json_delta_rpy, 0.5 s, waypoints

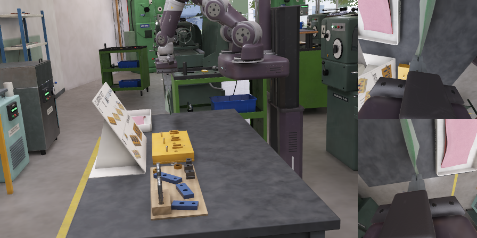R 401 -193 196, -1 0 -100, 100 4 -1, 2. L 395 7 196, 0 0 -100, -100 -3 0, 2. Base. Camera 400 1869 506, -2 -97 -24, -100 4 -6

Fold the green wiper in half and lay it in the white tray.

{"right": {"position": {"x": 46.7, "y": -6.9, "z": -0.7}, "rotation": {"roll": -0.2, "pitch": -1.5, "yaw": 0.0}, "grip": 0.01}, "left": {"position": {"x": 47.7, "y": -6.9, "z": -1.0}, "rotation": {"roll": -0.2, "pitch": -1.6, "yaw": 0.0}, "grip": 0.00}, "base": {"forward": 0.0, "left": -0.1, "turn_left": 0.0}}
